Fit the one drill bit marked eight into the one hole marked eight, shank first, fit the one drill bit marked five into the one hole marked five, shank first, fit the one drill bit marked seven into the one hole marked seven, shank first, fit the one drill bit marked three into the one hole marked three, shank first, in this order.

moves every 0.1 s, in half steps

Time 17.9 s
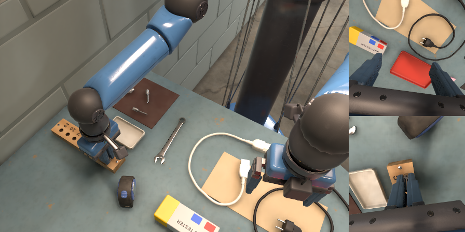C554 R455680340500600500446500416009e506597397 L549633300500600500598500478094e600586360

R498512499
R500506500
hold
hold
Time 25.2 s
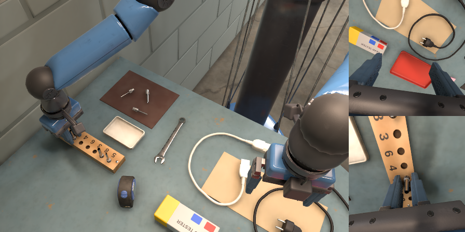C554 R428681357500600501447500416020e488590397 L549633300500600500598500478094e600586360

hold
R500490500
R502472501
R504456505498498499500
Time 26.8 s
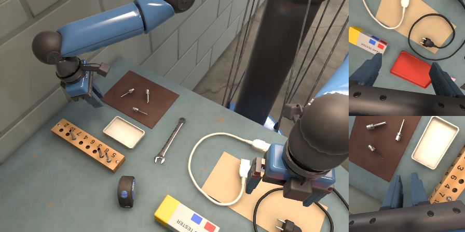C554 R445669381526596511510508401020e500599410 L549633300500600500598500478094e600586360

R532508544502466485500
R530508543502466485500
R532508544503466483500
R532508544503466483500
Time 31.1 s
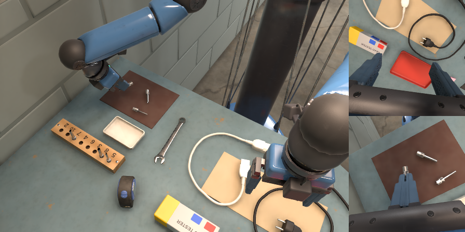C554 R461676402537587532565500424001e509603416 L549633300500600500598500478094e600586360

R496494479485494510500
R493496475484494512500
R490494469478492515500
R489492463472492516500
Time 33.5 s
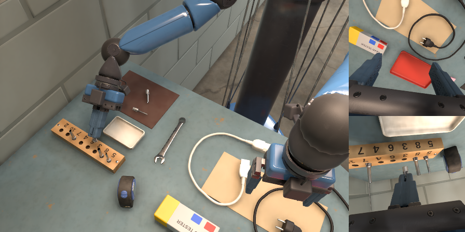C554 R446669350475557422595498468001e529606425 L549633300500600500598500478094e600586360

R496516479485496510500
R498526492495498504500
R500522500
R502510501
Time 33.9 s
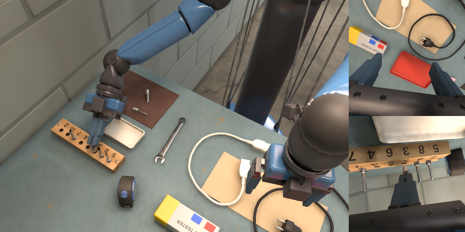C554 R445673347474550417595500470001e525606423 L549633300500600500598500478094e600586360

R502502501500500500500
hold
R500500500
hold
hold
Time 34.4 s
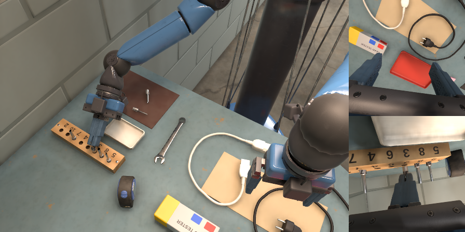C554 R445674347474550417595500470001e524606423 L549633300500600500598500478094e600586360

R500502500
hold
R500506500
R502510501
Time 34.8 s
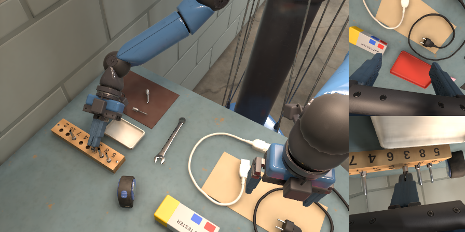C554 R445675347474550417595500470001e524606423 L549633300500600500598500478094e600586360

R502510501
R500510500
R500510500
R500510500
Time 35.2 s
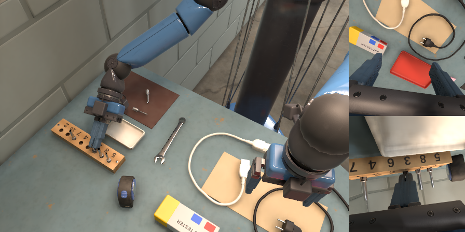C554 R445677347474550417595500470001e523606422 L549633300500600500598500478094e600586360

hold
hold
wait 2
R500500500500500500500
hold
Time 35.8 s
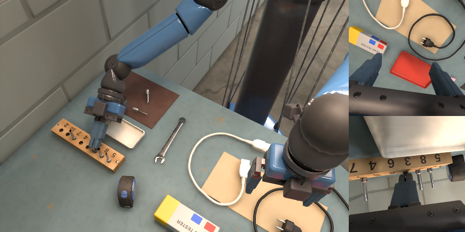C554 R445677347474550417595500470001e522606422 L549633300500600500598500478094e600586360

hold
hold
R500500500500500500512
hold
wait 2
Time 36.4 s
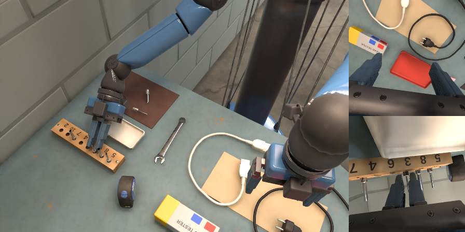C554 R445677347474550417595500470013e522606422 L549633300500600500598500478094e600586360

hold
hold
R500494500
R500484500
R504468500
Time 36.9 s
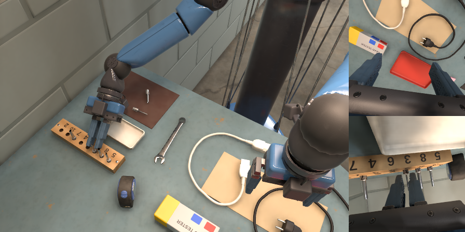C554 R445676347474550417595500470013e523606423 L549633300500600500598500478094e600586360

R509446505
R519434516
R535440532
R545454538500500500540
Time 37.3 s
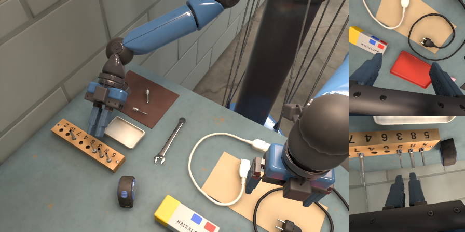C554 R449664350474550417595500470013e534606427 L549633300500600501598500478094e600586360

R537470531500500500540
R521482519500500500540
R508494507500500500540
R500500500500500500538
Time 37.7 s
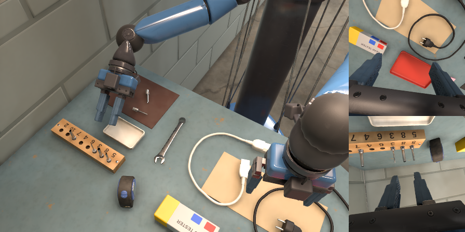C554 R455659355474550418595500470036e541606430 L549633300500600500598500478094e600586360

hold
hold
hold
hold
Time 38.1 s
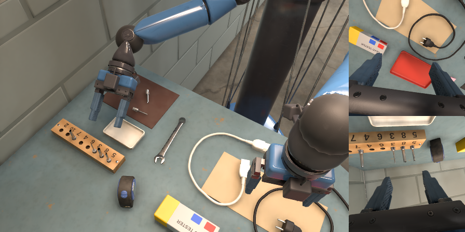C554 R455659355474550418595500470060e541606430 L549633300500600500598500478094e600586360

hold
hold
R497500501
hold
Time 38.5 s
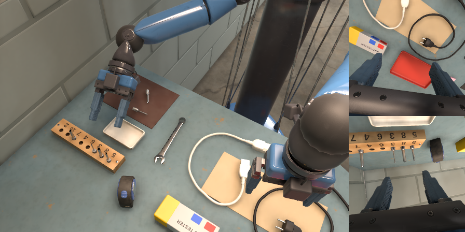C554 R455659355474550418595500470060e541606430 L549633300500600500598500478094e600586360

hold
hold
hold
hold
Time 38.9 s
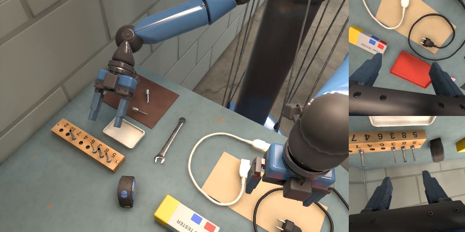C554 R454659355474550418595500470060e541606430 L549633300500600500598500478094e600586360

hold
hold
hold
hold
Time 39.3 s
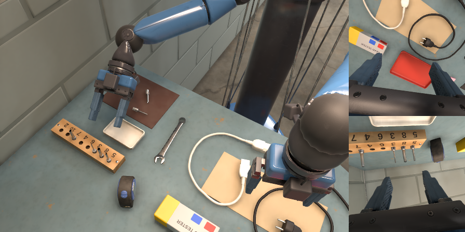C554 R454659355474550418595500470060e541606430 L549633300500600500598500478094e600586360

done
